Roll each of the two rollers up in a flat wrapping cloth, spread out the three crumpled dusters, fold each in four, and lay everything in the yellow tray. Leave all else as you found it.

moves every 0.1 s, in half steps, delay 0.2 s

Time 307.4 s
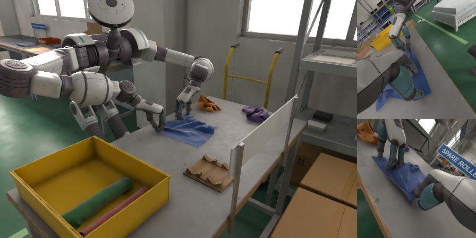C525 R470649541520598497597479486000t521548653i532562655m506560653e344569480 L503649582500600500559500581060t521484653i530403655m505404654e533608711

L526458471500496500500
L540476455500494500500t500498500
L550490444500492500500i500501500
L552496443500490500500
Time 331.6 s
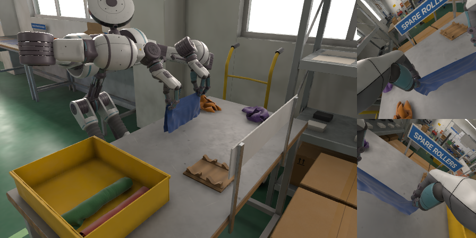C525 R487613529499600500579501438000t520547654i532562655m506563655e368543483 L522613574500600500421500562000t519452654i529435655m505437655e539597693

hold
hold
hold
hold
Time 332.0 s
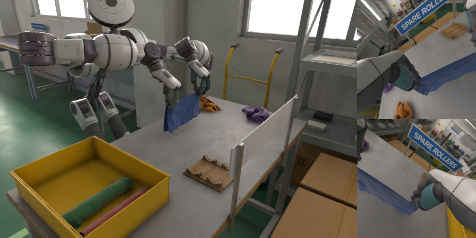C525 R487613529499600500579501438000t520547654i532562655m506563655e368543483 L522613574500600500421500562000t519452654i529435655m505437655e539597693

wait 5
R502508498 L502508498
R505518495 L507518495
R509528491 L511530491
R514534488 L514534488
R521536483502500500500 L518536484502500502500
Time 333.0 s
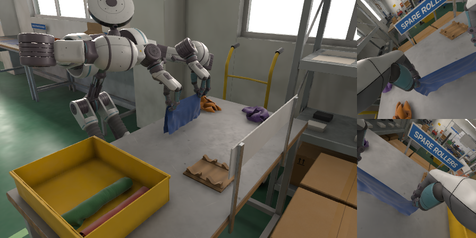C525 R487616528499600500579501438000t520547654i532562655m506563655e369544483 L523616573500600500421500562000t519452654i529435655m505437655e539598693

R527536479504500503500e518514498 L525534479503500505500
R530532476503500505500e524508501 L530534476503500506500
R532530474503500506500e528508502 L532532474505500507500
R530532474505500507500e526512502 L532532474505500507500
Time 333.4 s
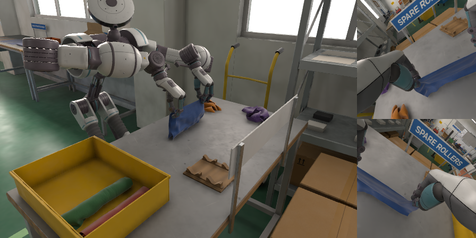C525 R491622525498600501579502438000t520547654i532562655m506563655e372548482 L527622570498600502421498562000t519452654i529435655m505437655e538602692

R530532474505500505500e526516502 L530530474503500505500
R530532476505500505500e526516502 L530534476503500505500
R530530476503502505500e526514502 L530530476503500505500
R530534476503500505500e524516501 L530532476503500505500
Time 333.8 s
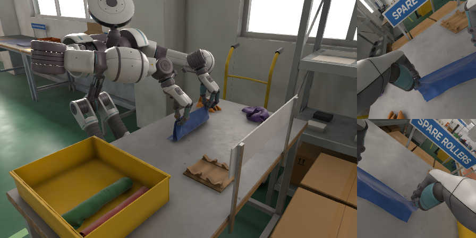C525 R498630520493600505578509439000t520547654i532562655m506563655e377550483 L534630565493600506422491562000t519452654i529435655m505437655e538604688

R532532476503500505500e526514504 L530532476503500505500e498504482
R530534476503500505500e530516504 L530534476503500505500
R530530476503500505500e530518504 L530530476503500505500
R530532476505500505500e526516504 L530532476505500505500
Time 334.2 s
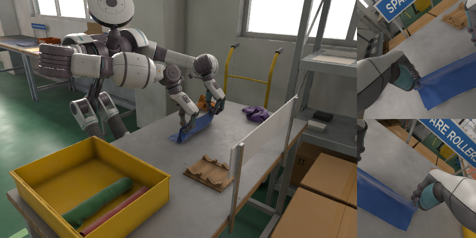C525 R504636516489599508578514439000t520547654i532562655m506563655e383553484 L539636560490599509422486561000t519452654i529435655m505437655e538606684

R532528472505500505500 L532528474503500506500
R532530472505500505500 L532530472503500506500
R532528472505500505500 L534528474505500507500
R530524476505500505500 L530522476505500505500
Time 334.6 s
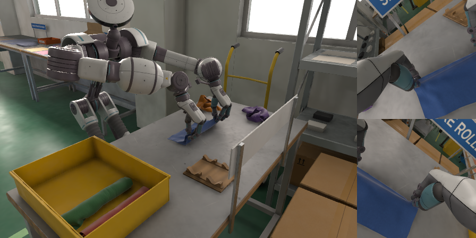C525 R511643510484598512577520440000t520547654i532562655m506563655e390556485 L546643555484598512423480561000t519452654i529435655m505437655e537607678

R525518479503500505500 L525518479503500505500
R516512484501502504500 L518514486502500502500
R511510491 L511510491502500502500
R506504497500500500500e508496503 L505504495
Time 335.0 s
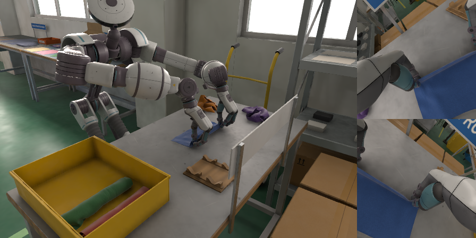C525 R516647506481597515576525440000t520547654i532562655m506563655e396561486 L552647550480597515424475560000t519452654i529435655m505437655e536608672

L502500498
hold
hold
hold
